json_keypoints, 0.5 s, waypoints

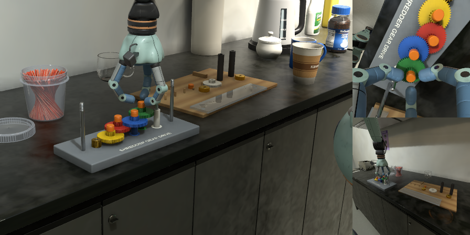R 354 360 79, 0 1 -100, 99 11 0, 26, tips 0 -21 133, 18 10 132, -18 10 133. Base. Camera -505 1048 447, 69 -64 -34, -67 -74 3
{"arm": {"points": [353.4, 359.2, 199.2, 331.2, 357.5, 79.1, 376.5, 362.5, 79.3], "thumb": [0.0, -21.0, 132.7], "index": [18.1, 10.5, 132.4], "middle": [-17.9, 9.9, 132.6]}, "base": [0.0, 0.0, 0.000]}

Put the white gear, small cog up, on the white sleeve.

{"arm": {"points": [377.4, 311.4, 249.2, 355.5, 306.3, 129.2, 399.6, 317.0, 129.3], "thumb": [0.0, -20.9, 132.7], "index": [18.2, 10.3, 132.9], "middle": [-18.0, 10.1, 132.7]}, "base": [0.0, 0.1, 0.000]}
